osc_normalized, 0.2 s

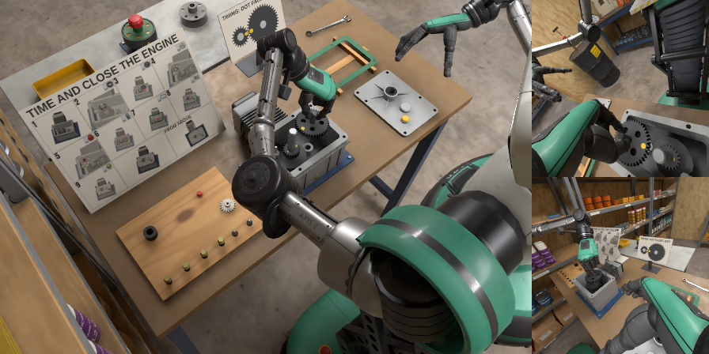R 370 -306 1128, -30 64 -71, 91 42 0, 96, tips 15 -12 123, 21 106 124, 4 106 125, -13 107 122, -28 104 102. L 452 -42 1063, 3 4 -100, 67 74 5, 2, tips 16 -35 124, 16 -58 126, 7 -45 63, -10 -43 56, -22 -42 51. Base. Camera 5 471 1926, 39 -32 -87, -63 -78 0

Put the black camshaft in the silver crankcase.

[0.000, 0.000, 0.000, 0.000, 0.000, 0.000, -1.00, 0.000, 0.000, 0.000, 0.000, 0.000, 0.000, 0.000, 0.000, 0.000, 0.000, 0.000, 0.000, 0.000, 0.000, 0.000, 0.006, 0.003, -0.022, -0.011, 0.011, -0.014, 0.99, 0.000, 0.000, 0.000, 0.000, 0.000, 0.000, 0.000, 0.000, 0.000, 0.000, 0.000, 0.000, 0.000, 0.000, 0.000, 0.000, 0.000, 0.000]
